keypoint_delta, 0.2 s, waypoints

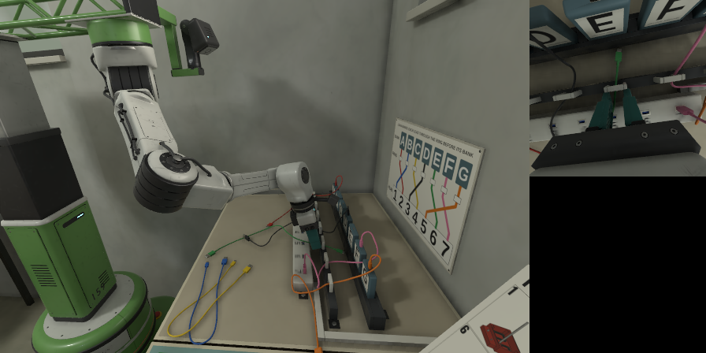R 126 462 623, 27 96 -3, -10 0 -99, 22. Base. Camera 514, -2 36 93, 100 6 0

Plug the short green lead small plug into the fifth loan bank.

R500499500499499500499499500
